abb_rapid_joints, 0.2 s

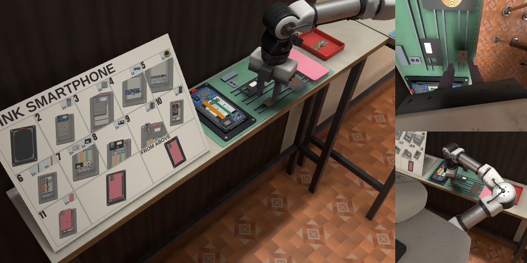R joints 39 109 -82 113 -70 89 -35, 651 153 43, 0 1 -100, -94 -34 0, 33. Torso joints 556. Base. Camera 94 782 783, 55 -40 -74, -58 -81 1
MoveAbsJ [39.2,108.8,-82.0,112.9,-69.7,89.5,-34.9], vmax, fine, tool0;
g_MoveTo 33.2;
Set_torso [556.4];
Set_base [0.0,0.0,0.0];

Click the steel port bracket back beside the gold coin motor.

MoveAbsJ [42.0,109.8,-82.7,114.3,-69.1,87.9,-24.7], vmax, fine, tool0;
Set_base [0.0,0.2,0.0];
